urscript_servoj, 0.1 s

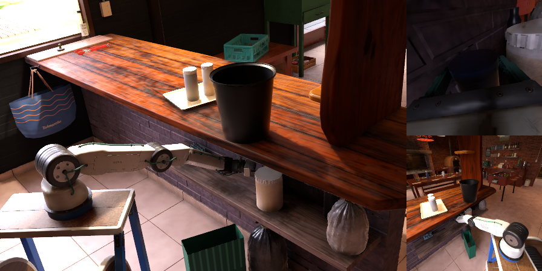R joints 47 105 21 66 -59 -48, 736 -819 130, -14 -99 -2, -99 14 0, 96. Camera -1029 -736 1249, 88 11 -46, 7 -99 -10
servoj([0.8167, 1.8289, 0.3630, 1.1517, -1.0284, -0.8348])
rq_move(33)

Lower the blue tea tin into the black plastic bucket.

servoj([0.8180, 1.8398, 0.3426, 1.1527, -1.0231, -0.8428])
